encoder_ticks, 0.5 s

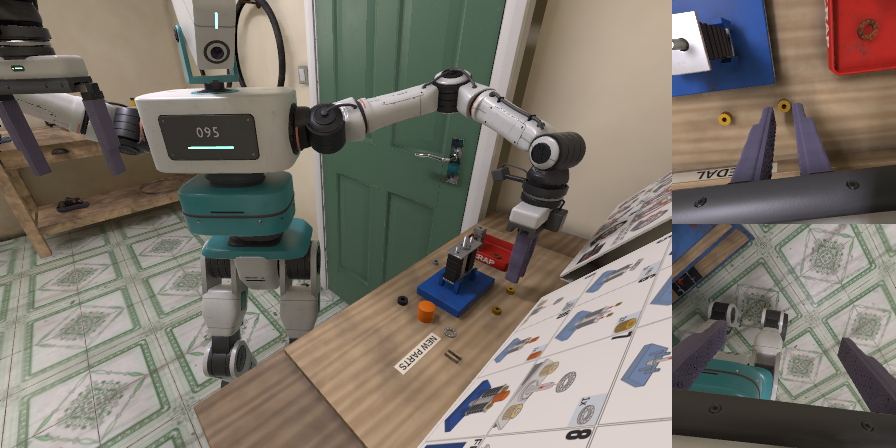R joints 132 44 -87 114 -48 105 -103, 304 -165 1158, 0 0 -100, 0 -100 0, 128. L joints 49 112 -66 91 104 -75 25, 250 648 905, 0 -1 -100, -70 71 0, 20. Torso joints 342. Camera 784 307 1309, -88 -6 -48, -5 100 -2
3549,2548,1057,3349,1503,3241,877,128,2602,3317,1298,3086,3236,1191,2338,20,342

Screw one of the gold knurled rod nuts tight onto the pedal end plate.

3549,2548,1057,3349,1503,3241,877,128,2592,3314,1276,3091,3236,1229,2442,20,342
